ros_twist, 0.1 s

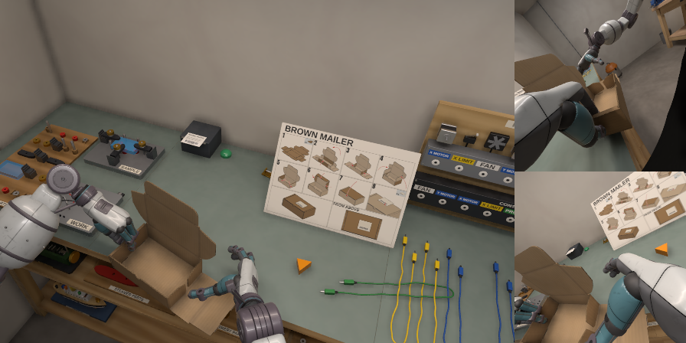R 724 -139 94, 9 87 -48, 98 -17 -12, 119, tips 21 -27 144, 30 143 145, 5 144 146. L 730 144 50, 6 -24 -97, -1 97 -24, 0, tips 20 -49 152, 25 -72 154, 9 -56 79. Base. Camera 195 -451 1009, 69 26 -68, 38 -92 3

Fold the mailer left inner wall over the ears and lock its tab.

right_twist: {linear: {x: 0.000, y: 0.000, z: 0.000}, angular: {x: 0.00, y: 0.00, z: 0.00}}
right_gripper: {position: 0.119}
right_thumb: {thumb_x: 0.000, thumb_y: 0.000, thumb_z: 0.000}
right_index: {index_x: 0.000, index_y: 0.000, index_z: 0.000}
right_middle: {middle_x: 0.000, middle_y: 0.000, middle_z: 0.000}
left_twist: {linear: {x: 0.000, y: 0.000, z: 0.000}, angular: {x: 0.00, y: 0.00, z: 0.00}}
left_gripper: {position: 0.000}
left_thumb: {thumb_x: 0.000, thumb_y: 0.000, thumb_z: 0.000}
left_index: {index_x: 0.000, index_y: 0.000, index_z: 0.000}
left_middle: {middle_x: 0.000, middle_y: 0.000, middle_z: 0.000}
cmd_vel: {linear: {x: 0.000, y: 0.000}, angular: {z: 0.00}}
